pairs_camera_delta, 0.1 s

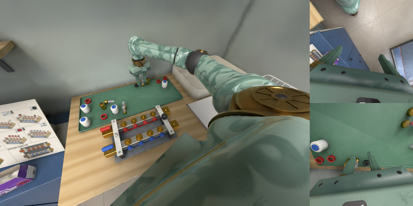R -81 -133 655, 3 65 76, -80 47 -37, 37. L -446 394 44, -1 64 76, -31 73 -61, 110. Base. Head -42 50. Camera 1410, 0 -64 -77

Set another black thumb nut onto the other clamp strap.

R: position x=+0 y=+0 z=+0 | L: position x=+0 y=+0 z=+0 | base forward=+23 left=-2 turn_left=+0.1
